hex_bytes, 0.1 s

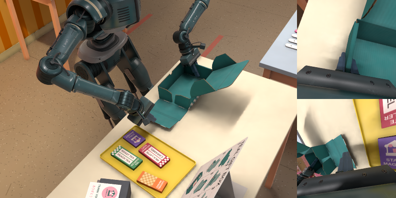R -17 1120 1096, 49 81 32, -60 58 -56, 0. L 211 1154 1438, 42 87 -27, -55 0 -84, 9. Base. Camera 1179, -2 68 74, 100 3 0

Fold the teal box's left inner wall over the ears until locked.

800800800800800800FFF7EB806820800800800EF9800800800
